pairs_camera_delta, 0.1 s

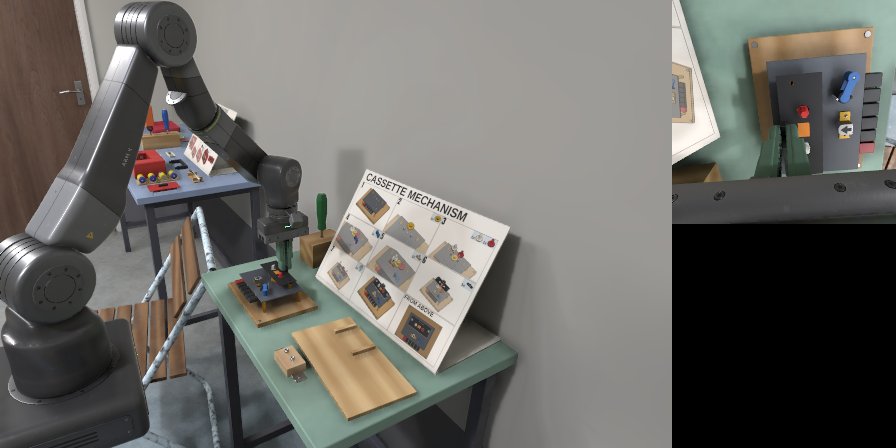R -123 96 1095, 0 93 37, -86 19 -48, 5. Camera 607, 2 -92 -40

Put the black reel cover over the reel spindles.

position x=+0 y=+5 z=+2 grip=-5
